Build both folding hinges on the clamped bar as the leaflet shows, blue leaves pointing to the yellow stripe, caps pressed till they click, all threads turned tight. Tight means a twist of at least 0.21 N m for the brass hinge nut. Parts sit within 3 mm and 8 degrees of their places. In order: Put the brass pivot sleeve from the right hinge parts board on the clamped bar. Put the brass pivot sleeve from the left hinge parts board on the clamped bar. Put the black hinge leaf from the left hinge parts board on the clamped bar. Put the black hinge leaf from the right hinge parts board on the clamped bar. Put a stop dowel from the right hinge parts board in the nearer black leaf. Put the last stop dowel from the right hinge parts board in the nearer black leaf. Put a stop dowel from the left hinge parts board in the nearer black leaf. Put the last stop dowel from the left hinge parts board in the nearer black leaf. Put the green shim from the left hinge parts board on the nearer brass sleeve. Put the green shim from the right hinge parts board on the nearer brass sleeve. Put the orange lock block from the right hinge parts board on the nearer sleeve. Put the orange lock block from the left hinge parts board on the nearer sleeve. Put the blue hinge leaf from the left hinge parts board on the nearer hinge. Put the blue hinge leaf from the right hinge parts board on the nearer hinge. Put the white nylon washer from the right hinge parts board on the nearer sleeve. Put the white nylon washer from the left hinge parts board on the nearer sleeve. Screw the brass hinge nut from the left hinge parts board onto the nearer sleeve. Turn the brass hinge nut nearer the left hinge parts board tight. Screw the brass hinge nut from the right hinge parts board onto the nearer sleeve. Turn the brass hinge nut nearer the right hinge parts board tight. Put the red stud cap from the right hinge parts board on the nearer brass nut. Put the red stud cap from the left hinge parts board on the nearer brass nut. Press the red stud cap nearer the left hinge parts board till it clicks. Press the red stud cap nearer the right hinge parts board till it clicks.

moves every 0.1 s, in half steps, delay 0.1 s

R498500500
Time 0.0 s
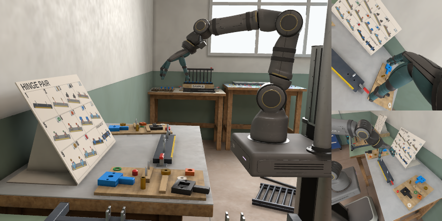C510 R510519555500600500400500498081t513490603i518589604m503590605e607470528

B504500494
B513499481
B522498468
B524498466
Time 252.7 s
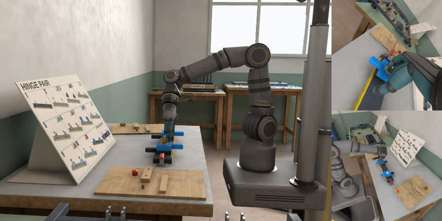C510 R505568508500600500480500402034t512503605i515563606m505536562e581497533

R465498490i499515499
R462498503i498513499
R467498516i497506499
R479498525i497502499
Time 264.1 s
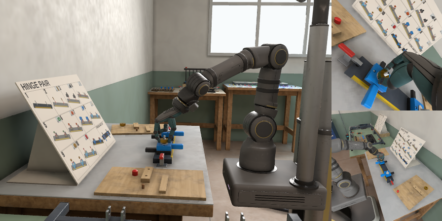C510 R500568500499600500401499512010t511523604i513555605m505538553e595497529

R498498500500516500500
R498498500500510500500
hold
Rt513539478
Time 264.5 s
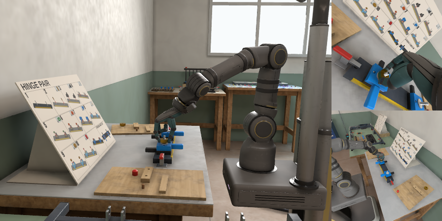C510 R500568500499600500402499521010t510523604i513555605m505538553e594497528

hold
hold
R500498500500508500500
R500498500500514500500
R498498500500520500500
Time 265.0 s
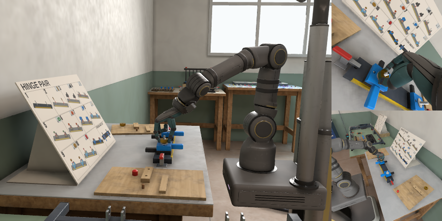C510 R500568500499600500403499523010t510523604i513555605m505538553e594497528

R498498500500522500500t514539478
R498498502500522500500
R500498500500522500500
R498498502500520500500
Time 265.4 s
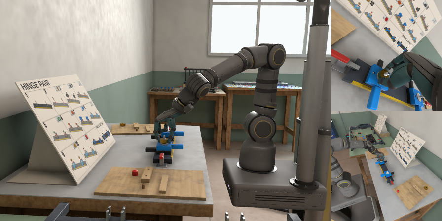C510 R500568500499600500405499533010t511523604i513555605m505538553e592497527

R500498500500520500500
hold
R498498500500510500500
hold
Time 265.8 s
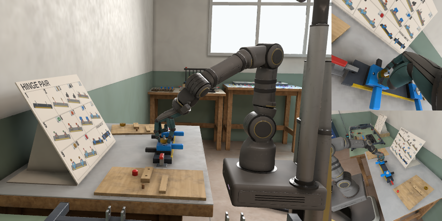C510 R500568500499600500409499542010t511523604i513555605m505538553e590497527

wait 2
Rt512531486i505473488
R500500502t505511497i501490497
Rt500499500i500501500
R500500502500502498500t500499500i501501500
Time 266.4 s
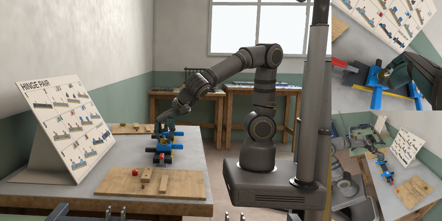C510 R500568500499600500410499543012t511522604i513556605m505538553e590497527

Rt500498500i500501500
Rt500498500i500501500
R498492502t501494500i500505500m500500501
R500480502t502489500i500512500m500499505
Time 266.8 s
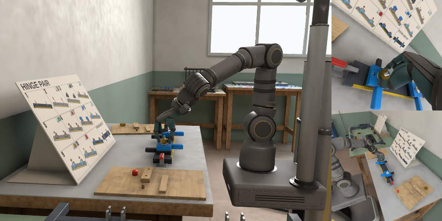C510 R500568500500600500410500544015t511520604i513558605m505538553e590497527

R500462502t502487500i500517500m500500505
R497450505t501490500i500511500m500500505
R487452525500502500500t500495500i499504500m500500505
R473462553500506500500i500499500
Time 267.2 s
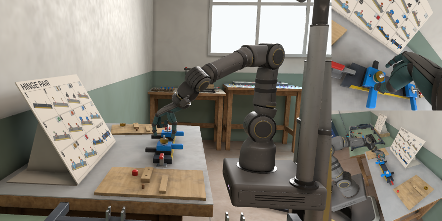C510 R500562500500600500410500544035t513508604i513573605m505537558e591497527

R457476588500512500500m500500503
R444486613500516500500i500499500m500500502
R436494632500518500500
R433498638500518500500
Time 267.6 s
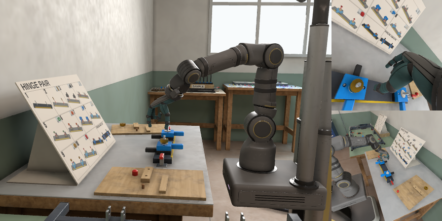C510 R493558514500600500413500550035t512507604i513572605m505537562e591497528

R434500640500516500500
R434502640500516500500
R433504638500516502500
R433506638500518502500
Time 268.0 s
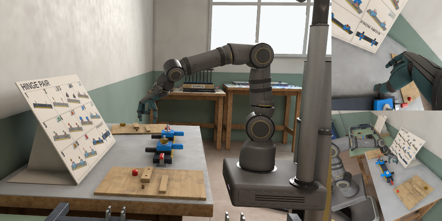C510 R482558537500600500418501558035t512507604i513572605m505537562e583497530

R433508638500518502500
R435508638500518500500
R435510638500518500500
R435512638500518500500
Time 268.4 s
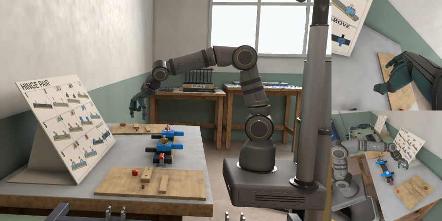C510 R471559560500600499425501566035t512507604i513572605m505537562e571499535

R435514638502518502500
R435518638502516502500
R435522636500516502500
R436528632500516502500
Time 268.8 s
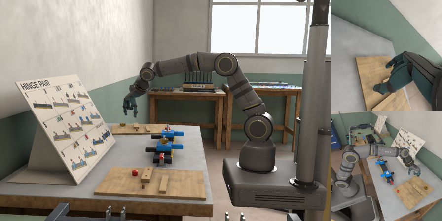C510 R461562583501600500432501573035t512507604i513572605m505537562e557506543

R441534620500516502500
R449538602500514502500
R464542574500512502500
R476540547
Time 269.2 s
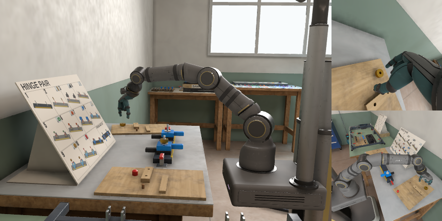C510 R451568602500600499438501579035t512507604i513572605m505537562e544520553

R487532525502506500500
R494522512
R497512505
hold
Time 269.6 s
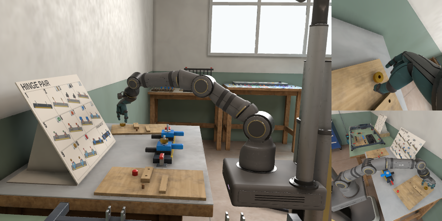C510 R449573607501600500441501581035t512507604i513572605m505537562e539528556

hold
R500500500
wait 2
R502512500t500505500i500496500
R502522502
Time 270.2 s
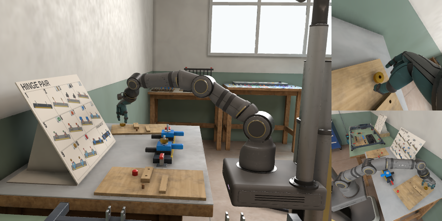C510 R449573607501600500441500581035t512507604i513572605m505537562e539528556

R502528502i500496500
R500524502t500504500i500495500
Rt500504500i500495500
Ri500495500
